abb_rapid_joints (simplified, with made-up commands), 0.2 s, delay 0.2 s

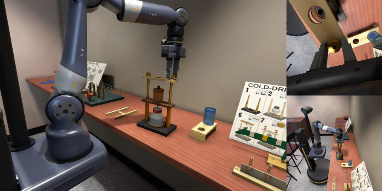R joints 25 18 73 0 89 72, 442 -177 269, 0 0 -100, 99 -12 0, 30. Torso joints 374. Base. Camera -145 -534 360, 72 64 -27, 67 -74 4
MoveAbsJ [24.9,18.2,72.8,-0.1,89.0,71.8], v10, fine, tool0;
g_MoveTo 29.7;
Set_torso [374.1];
Set_base [0.0,0.0,0.0];

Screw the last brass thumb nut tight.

MoveAbsJ [24.8,18.2,72.8,-0.1,88.9,23.7], v10, fine, tool0;
Set_base [0.0,-0.1,0.0];
